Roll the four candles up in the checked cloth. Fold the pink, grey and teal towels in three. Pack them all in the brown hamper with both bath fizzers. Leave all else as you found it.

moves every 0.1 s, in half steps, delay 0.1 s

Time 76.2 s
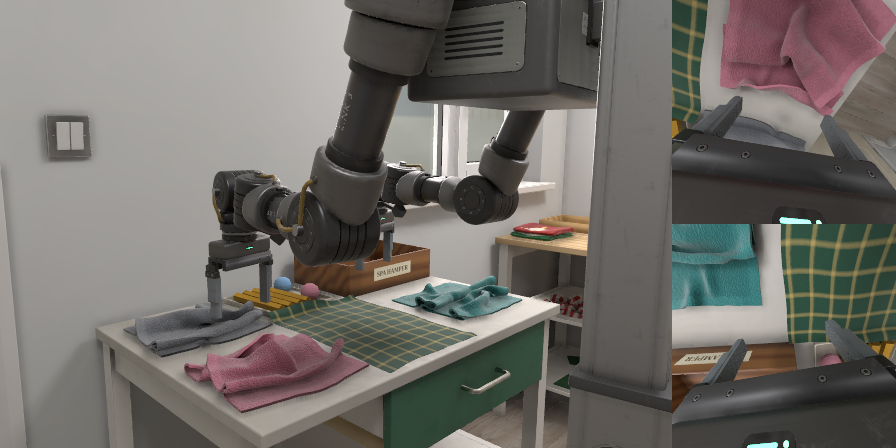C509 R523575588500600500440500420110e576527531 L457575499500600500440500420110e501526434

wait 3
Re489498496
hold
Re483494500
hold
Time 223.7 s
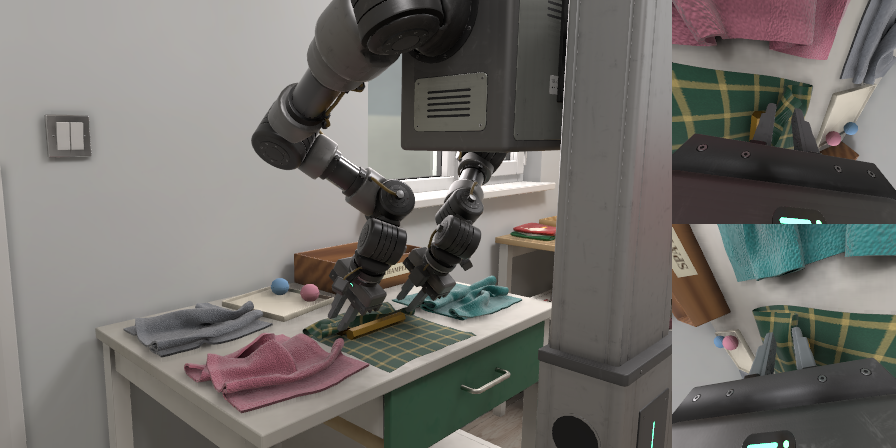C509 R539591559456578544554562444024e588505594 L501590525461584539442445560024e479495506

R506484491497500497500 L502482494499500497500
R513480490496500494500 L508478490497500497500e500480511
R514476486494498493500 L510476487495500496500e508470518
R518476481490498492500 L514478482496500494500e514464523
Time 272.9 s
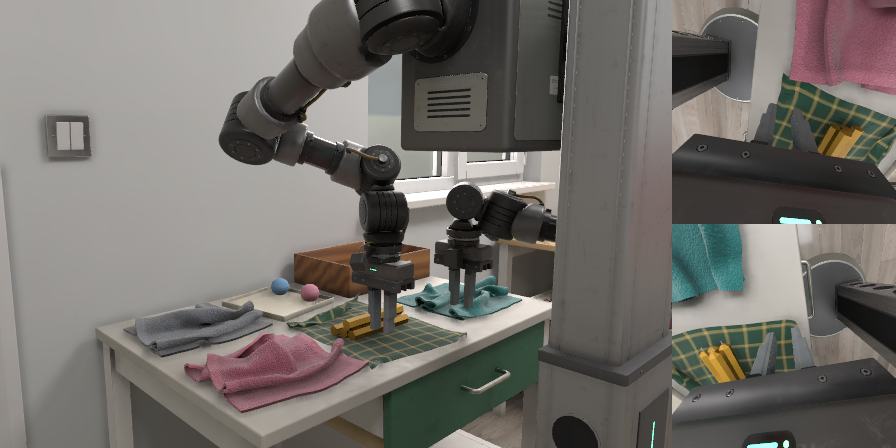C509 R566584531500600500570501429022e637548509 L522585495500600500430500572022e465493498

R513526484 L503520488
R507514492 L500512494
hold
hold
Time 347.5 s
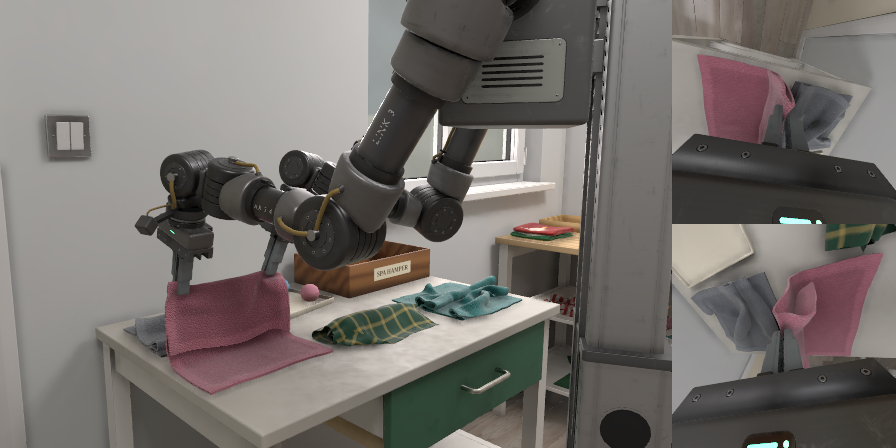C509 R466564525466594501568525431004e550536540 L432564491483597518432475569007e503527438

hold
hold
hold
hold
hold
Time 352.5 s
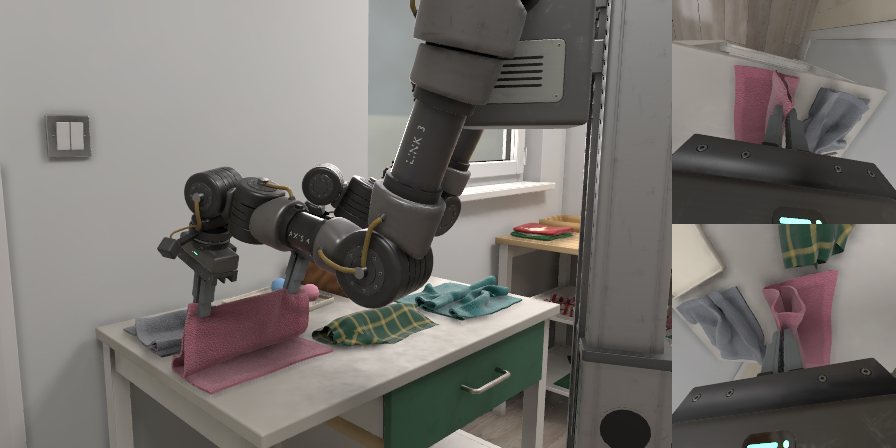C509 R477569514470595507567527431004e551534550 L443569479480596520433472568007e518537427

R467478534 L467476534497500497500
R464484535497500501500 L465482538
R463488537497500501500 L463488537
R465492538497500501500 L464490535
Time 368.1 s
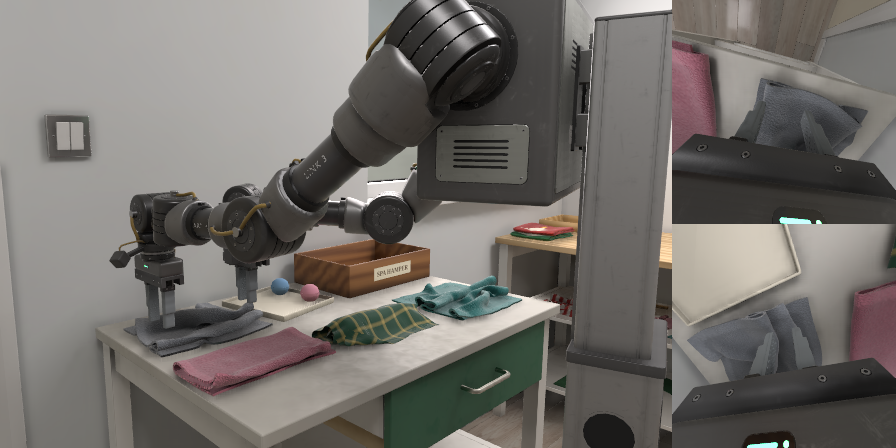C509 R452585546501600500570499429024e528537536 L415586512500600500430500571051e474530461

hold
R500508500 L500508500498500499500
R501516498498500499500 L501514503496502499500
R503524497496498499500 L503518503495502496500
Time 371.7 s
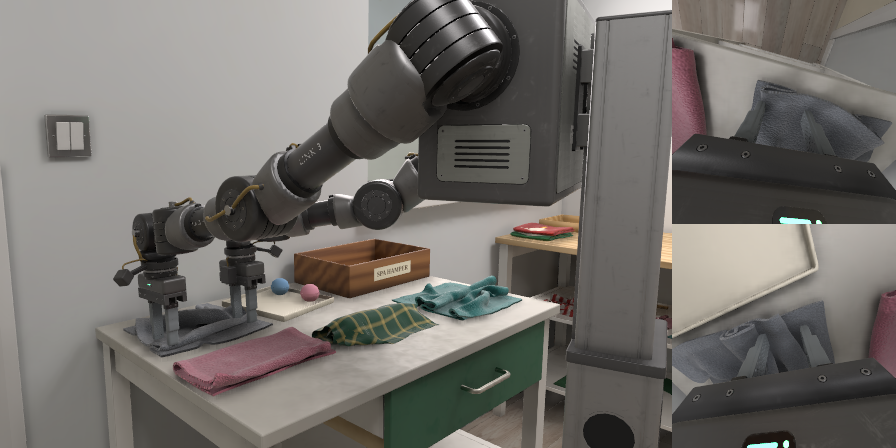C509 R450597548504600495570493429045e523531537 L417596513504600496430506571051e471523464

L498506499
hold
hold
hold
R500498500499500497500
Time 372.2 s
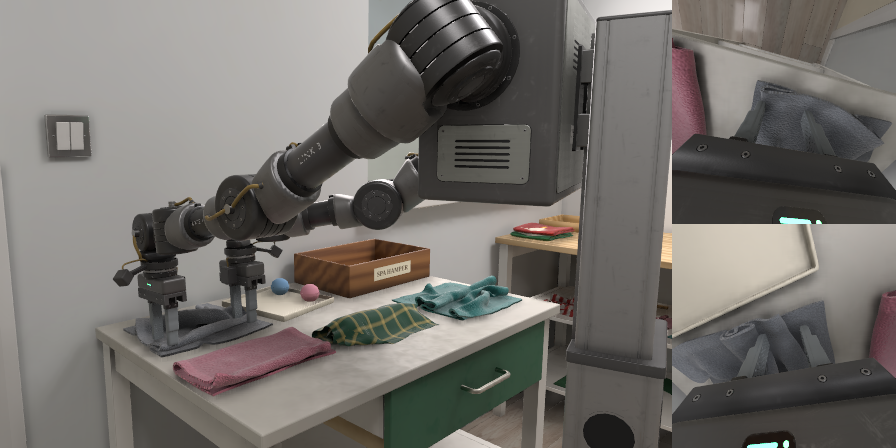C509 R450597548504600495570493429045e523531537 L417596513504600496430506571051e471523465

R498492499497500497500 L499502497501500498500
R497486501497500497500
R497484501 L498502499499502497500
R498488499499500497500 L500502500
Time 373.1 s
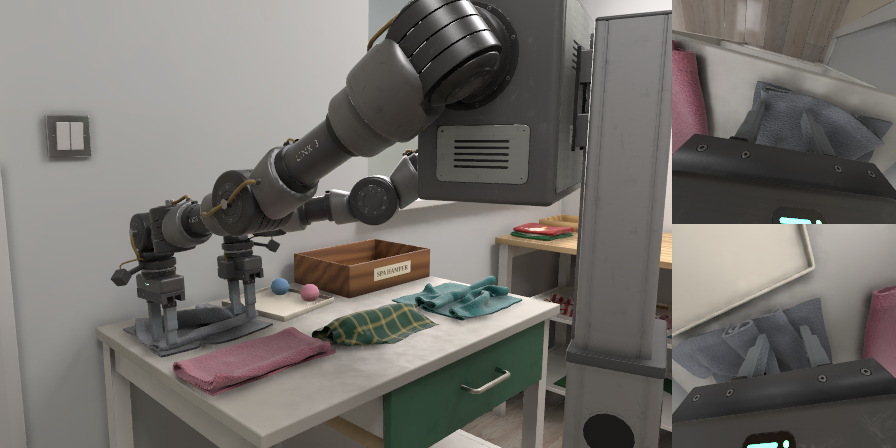C509 R449594548507600493570490429045e521528538 L416595512505600495430507572051e470521465

R500498500e503516499 L500500500e507524494
Re505528498 Le509540493
Re505536498 Le509548493
Re503536499 Le507546494
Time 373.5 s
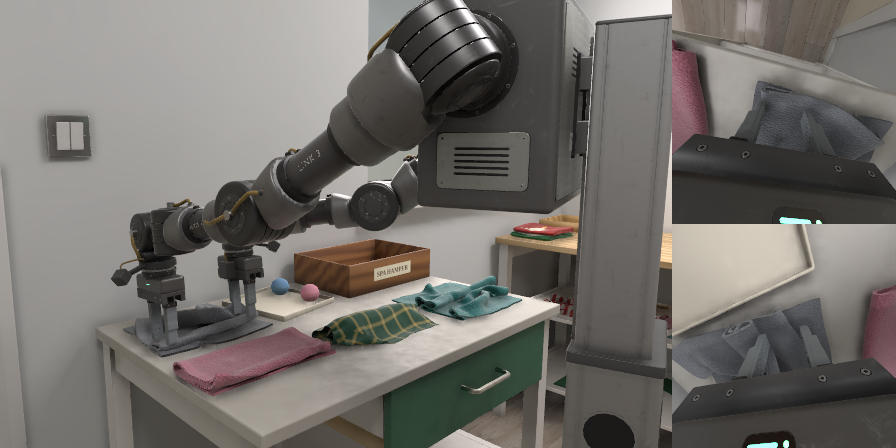C509 R449594548507600493570490429045e521531537 L416595512505600495430507572051e470525465

Re503538499 Le507548494
Re503536499 Le506544496
R500500500e500530500 Le503536497
R500502500e500522500 L500502500
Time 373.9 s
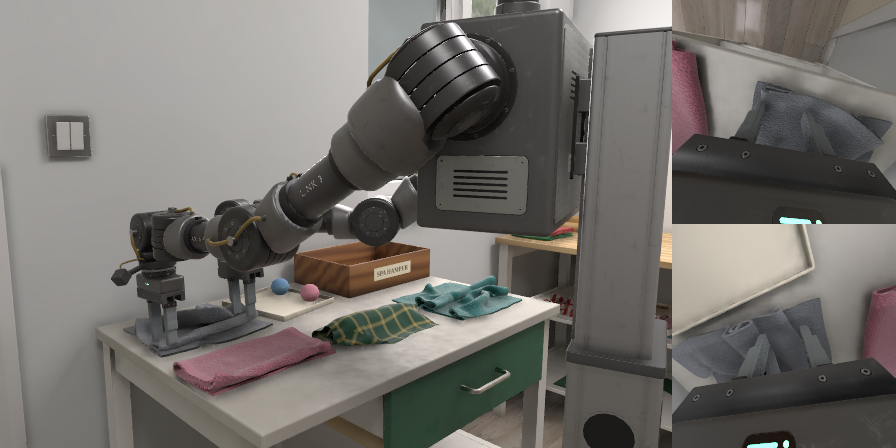C509 R449593548507600493570490429045e522539537 L416595512505600495431507572051e472534464

hold
hold
hold
hold
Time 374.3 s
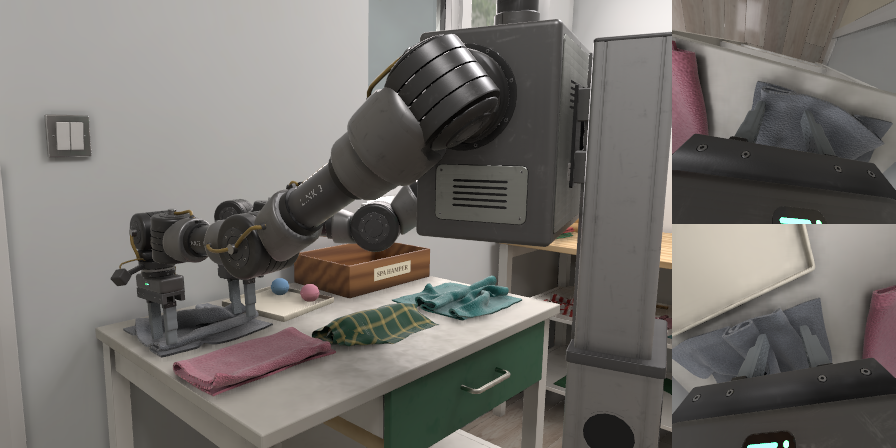C509 R449594548507600493570490429045e522542537 L416595512505600495431507572051e472537464

R497500503500500500477 L500502500498500499500
R495498507 L500502500496500499500
R492496510 L500502500495500496500
R491498511 L500502500495498496500
R493500508 L500502500495498496500
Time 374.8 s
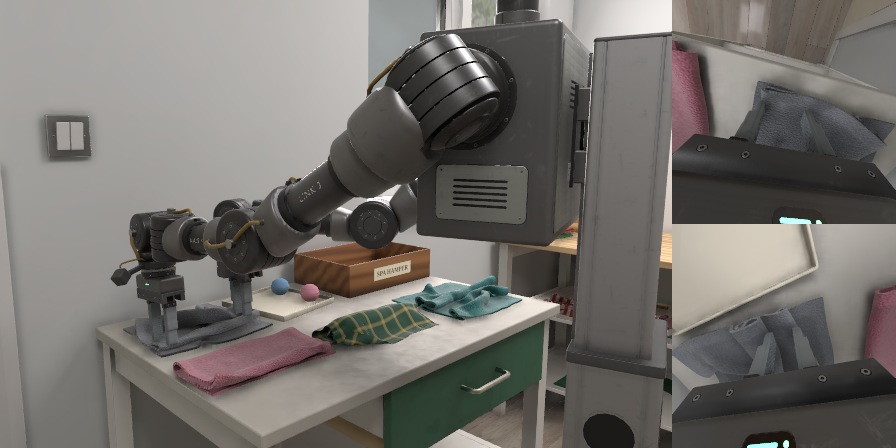C509 R448593550507600493570490429022e521540538 L416595512507599493431510571051e470535465

R496502505 L500502500497500497500
R497506501503500503500
R499508502506500507500 L500502500498500499500
R500510500506500507500 L500504500
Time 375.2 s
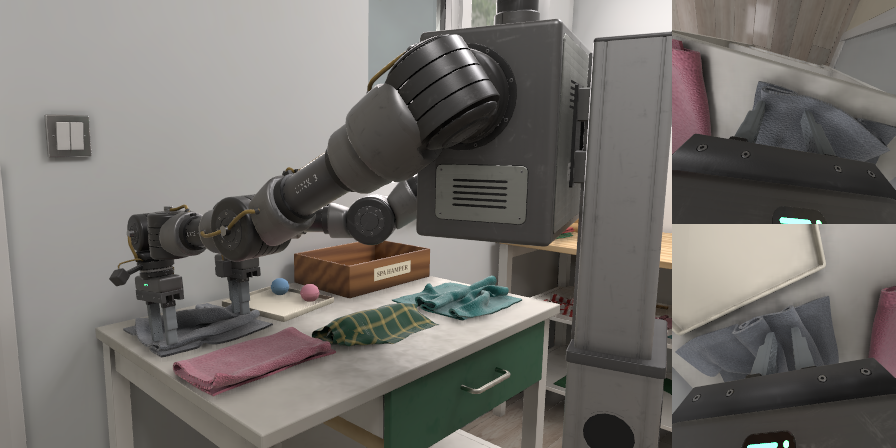C509 R447594551506600494570491429022e520539539 L416596512510599490431514571051e469531466

R500510500506500507500 L499504502
hold
R501502498
L500502500500500500497
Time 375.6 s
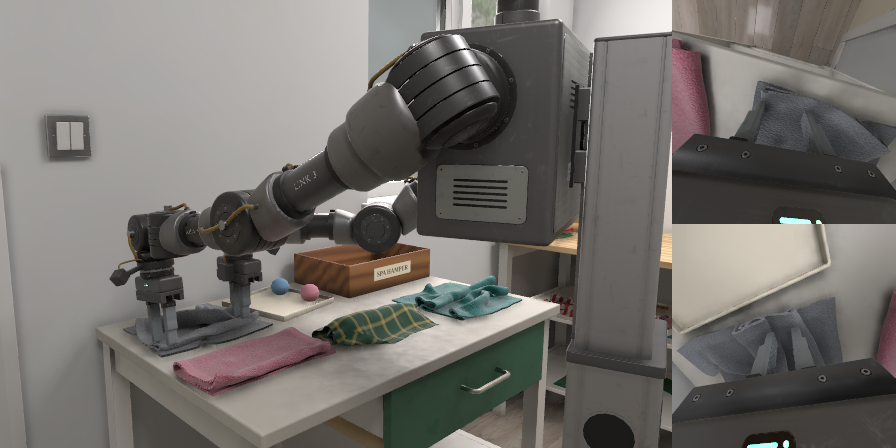C509 R447595551502600498570497429022e522543538 L416596512510599489430514570051e468529467

hold
L500502500502500501509
hold
hold
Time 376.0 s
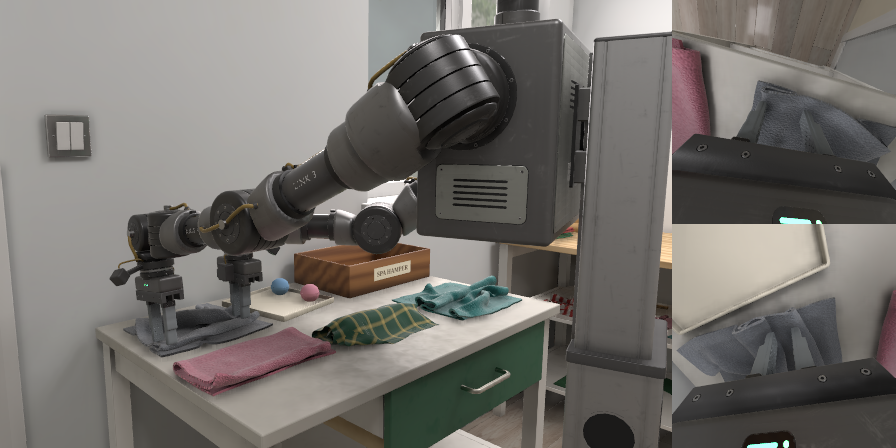C509 R447595551502600498570497429022e523543538 L416596513510599490430514570048e468529467

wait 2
R500502500
R500504500 L501504498
R500506500
L500506500
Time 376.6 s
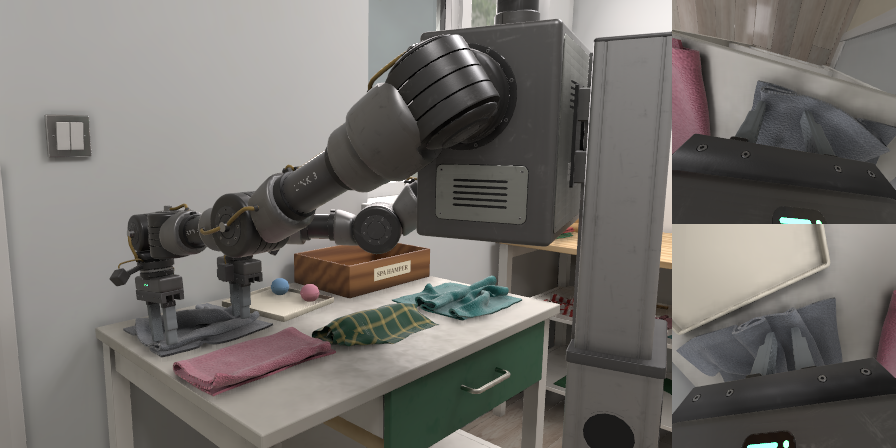C509 R447596551502600498570497429022e523543538 L416596512510599490430514570050e468530467

R500504500
L500504500
hold
hold
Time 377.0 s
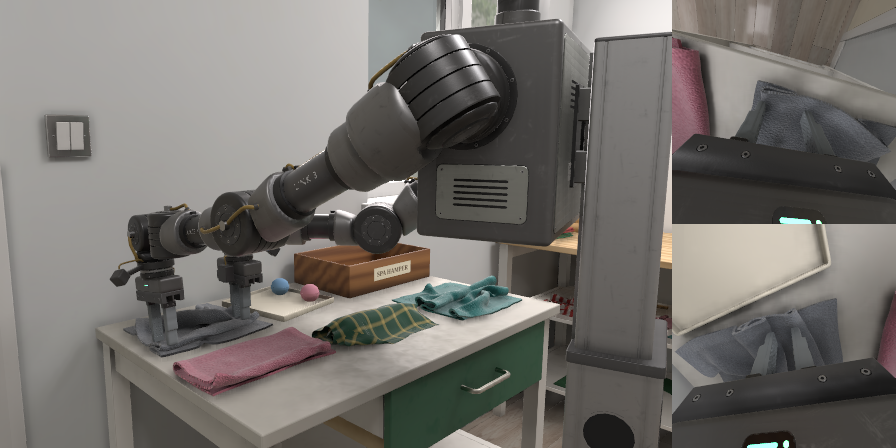C509 R447596551502600498570497429022e523543538 L416596513510599490430514570050e468529467

R495504507499500497516
R489506511497500497500
R490504509
hold
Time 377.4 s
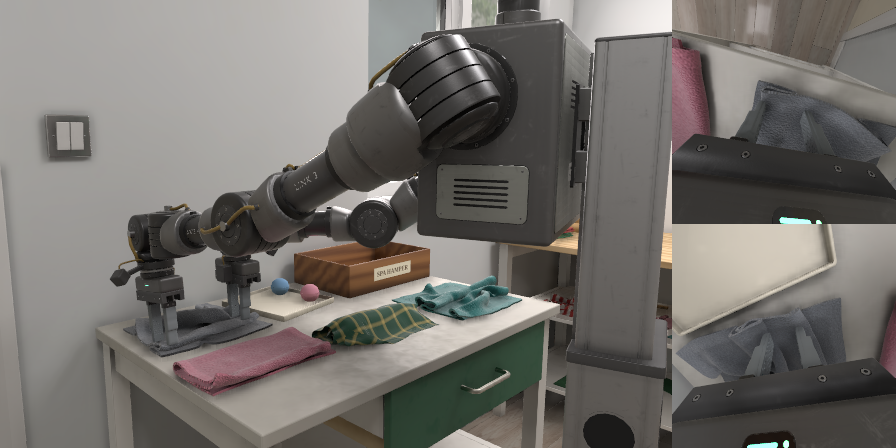C509 R446596552503600497570495429037e521540539 L417596512510599490430514570050e468529467

hold
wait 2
R494504509499502497517
R488504513
R489504511
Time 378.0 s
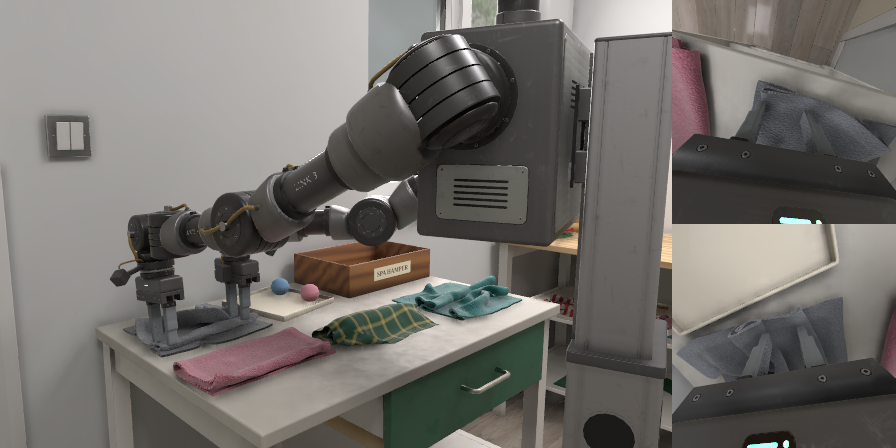C509 R446596552504600496570495429037e520538540 L417596512510599490430514570050e468529467

R496504505
hold
hold
R499504502500500500500
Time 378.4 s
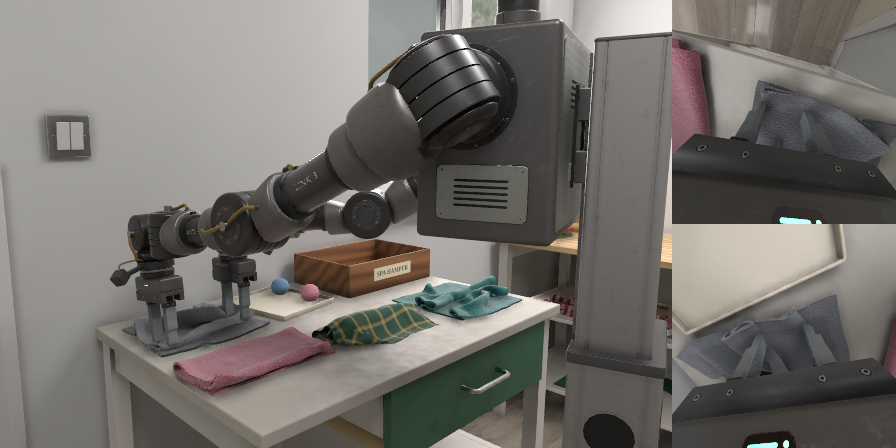C509 R444596553504600496570494429054e518536540 L416596512510599490430514570050e468529467

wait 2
R495504507500500500517
R491506511
R493504512
hold
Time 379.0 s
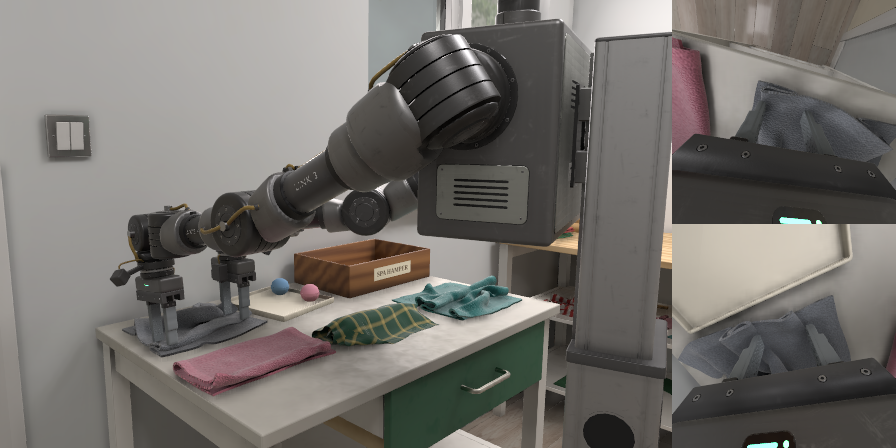C509 R443596555504600496570495429067e517534541 L417596512510599490430514570050e468529467

hold
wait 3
R498492499498494499500
R496480499496486499500
R496482499
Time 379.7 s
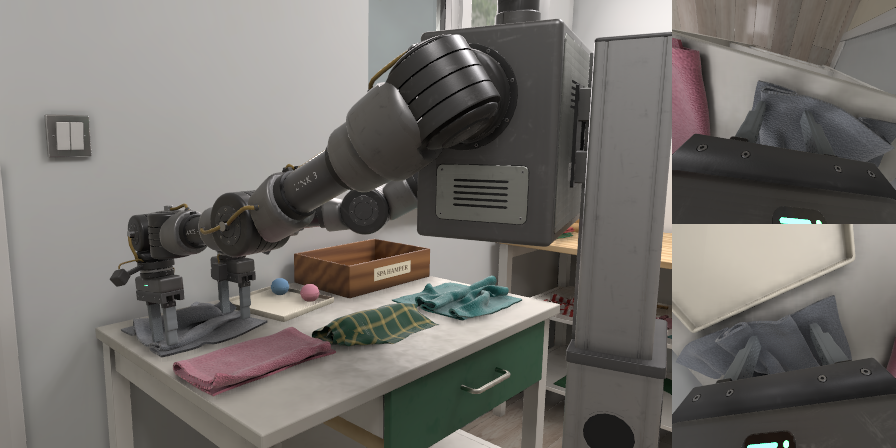C509 R443596555504600496571495430070e517534541 L416596512510599490430514570050e468529467

R498490499499496497500
R500498500
hold
hold
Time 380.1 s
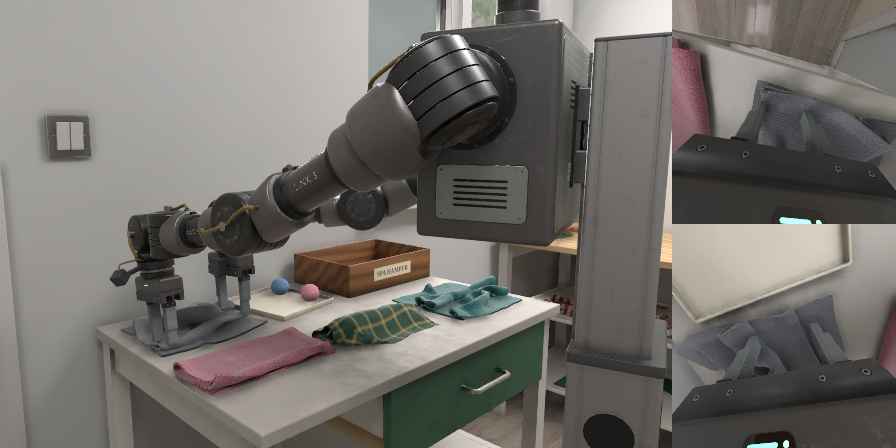C509 R443593555505600495574493434071e515532542 L416596513510599490430514570050e468529467

hold
R500498500500498500464
R499496497498496499500
R499496497498492499500
R497496497498492499500
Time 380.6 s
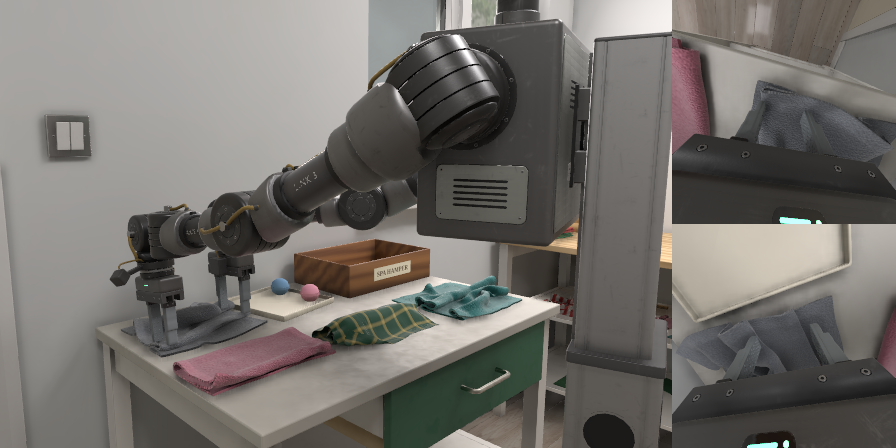C509 R443593555506600495575492435071e515531542 L416596513510599490430514570050e468529467

R497498497498492499500
R497498497496492499500
R499500497496492499500
R497502497496494499500
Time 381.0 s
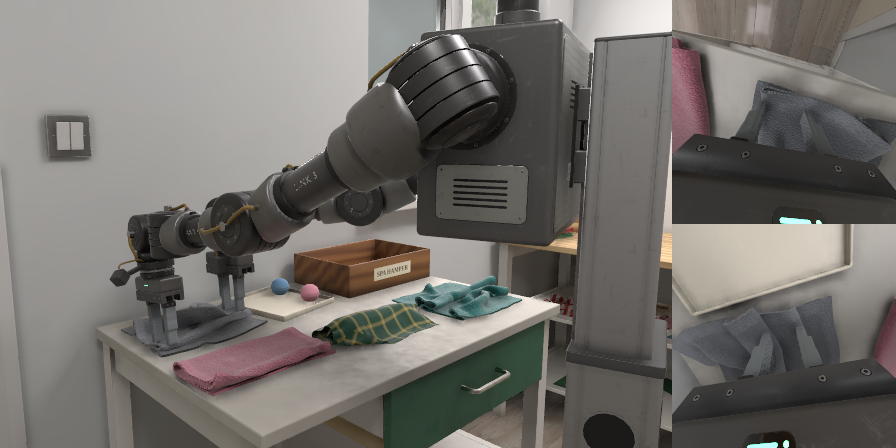C509 R442592554507600493579491439035e514529542 L416596513510599490430514570050e468529467

R499506497496496499500
R498506499
R500510500
R500512500
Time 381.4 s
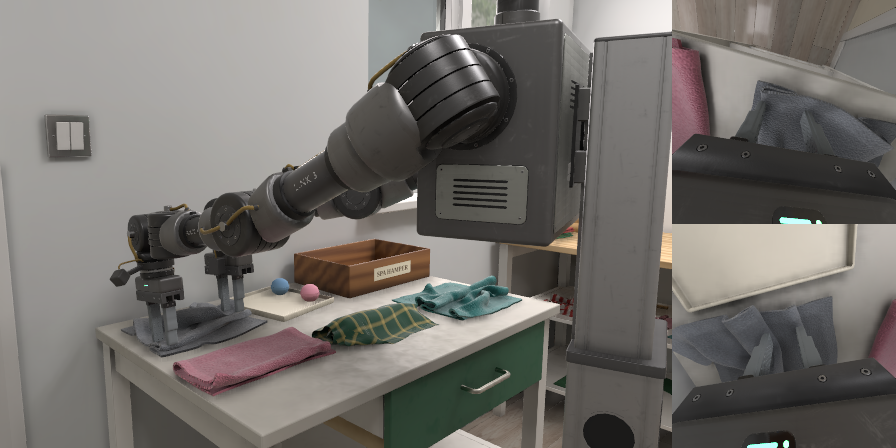C509 R442593554508599491581489442035e513526543 L416596513510599490430514570050e468529467

R499512502
R497510501
R497508501
R497506501
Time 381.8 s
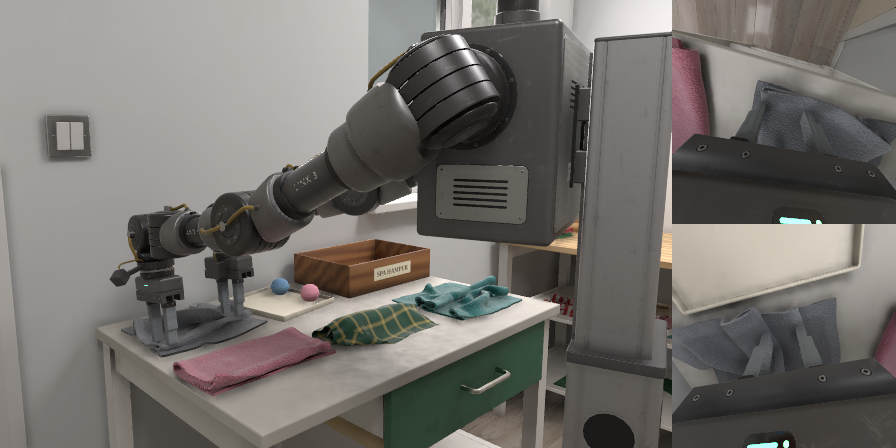C509 R442595554508599491581489442034e512524544 L416596513510599490430514570050e468529467

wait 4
R500504500
hold
hold
hold
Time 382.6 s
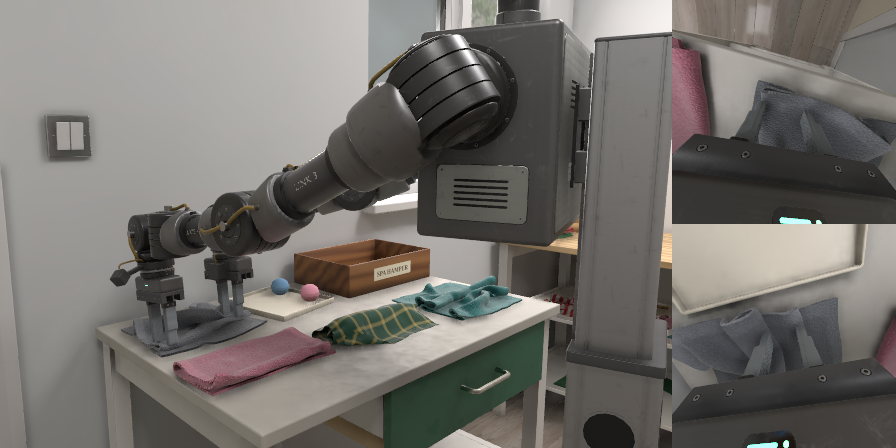C509 R442596554508599491581489442034e511522544 L417596512510599490430514570050e468529467

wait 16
R499506502504500501500
R499508502509500506500
R500510500511500509500
R503510499513500512500
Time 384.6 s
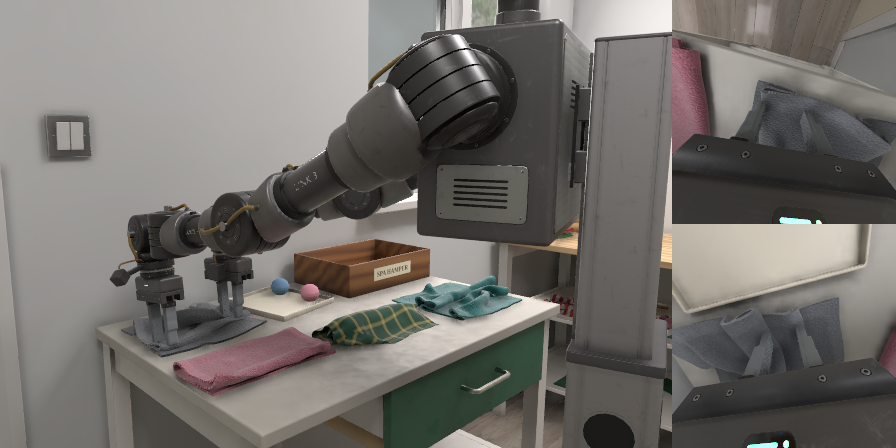C509 R441596554505600495581493442034e513526543 L416596512510599490430514570050e468529467

R502508501511500511500
hold
R500508500504500501500
hold
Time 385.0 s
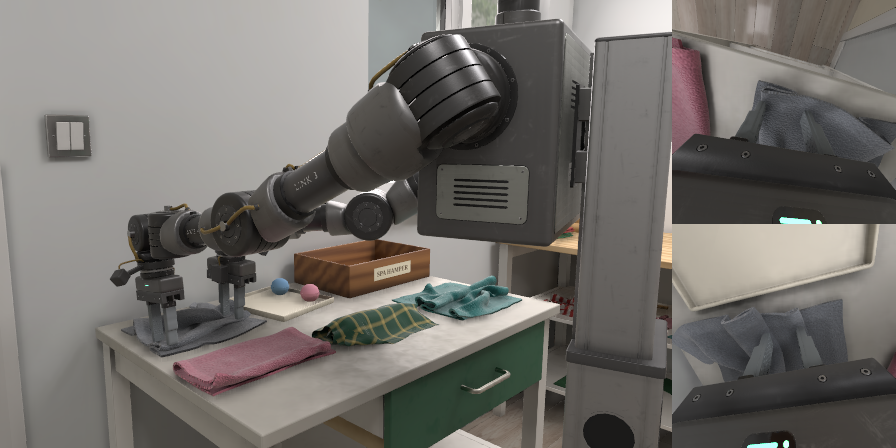C509 R441596554499600501581502442034e518536541 L417596512510599490430514570050e468529467

hold
R502506501498500499516
R497508503
R493508508
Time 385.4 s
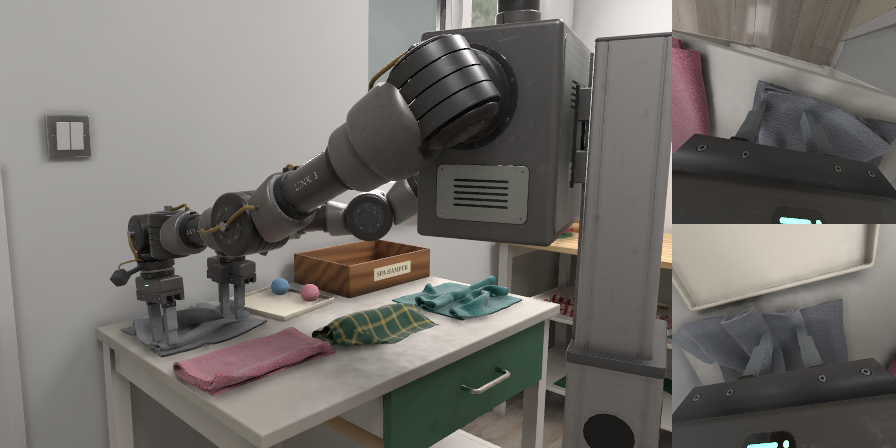C509 R441596554498600501581502442034e519537541 L417596512510599490430514570050e468529467

R493506508
hold
hold
hold
hold
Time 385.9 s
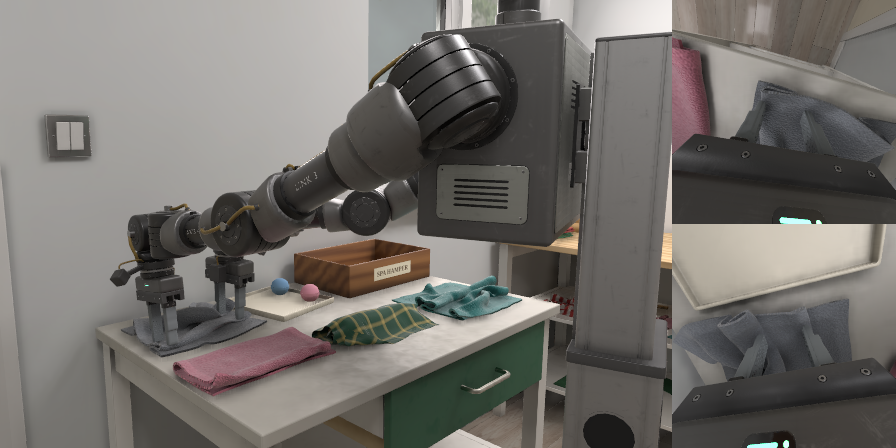C509 R440597555499600501581502442050e517534542 L417596512510599490430514570050e468529467

R497508503502498501516
R491508507
R487508510
R491508505
hold
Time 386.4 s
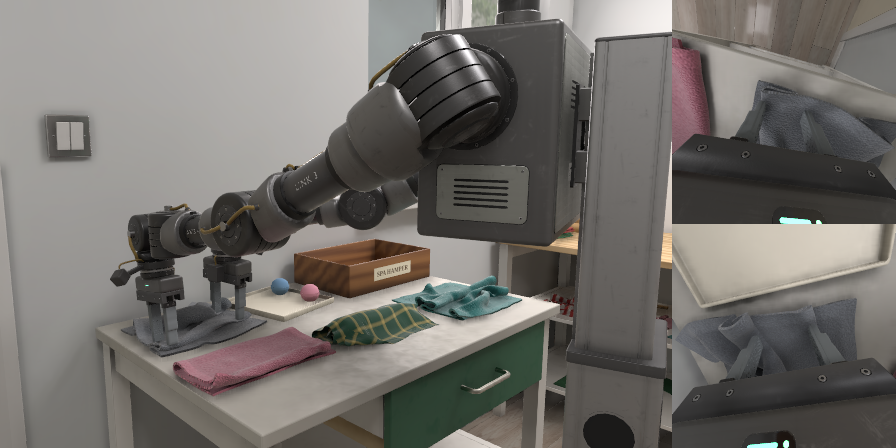C509 R439596556498600502582502442065e515531542 L417596512510599490430514570050e468529467

hold
R499508502
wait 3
R496508505502502501517
R490508509
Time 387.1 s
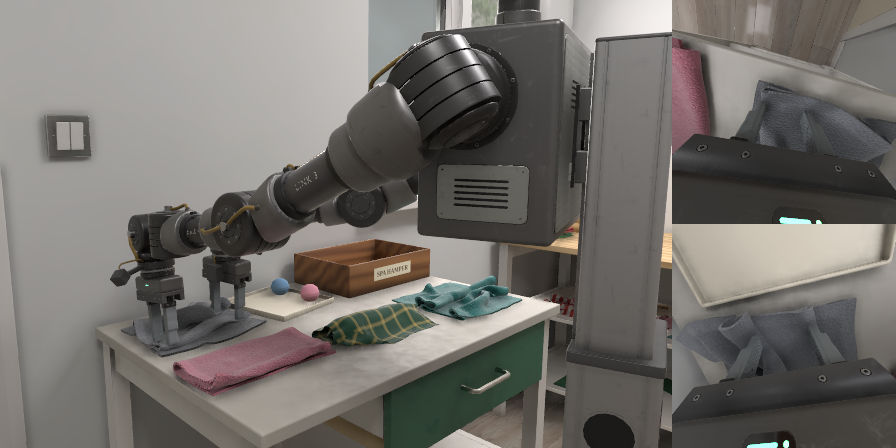C509 R438597556498600502582502442065e515530542 L417596512510599490430514570050e468529467

R489508511
R493508508499500502500
hold
hold
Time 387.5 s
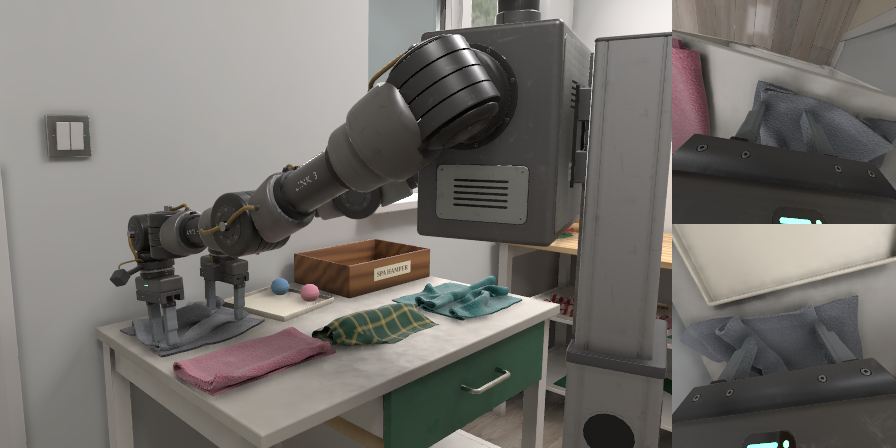C509 R437596557497600502581503442080e513526543 L417596512510599490430514570050e468529467

hold
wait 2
R499496502499500497500
R501490503
R502480501498500495500
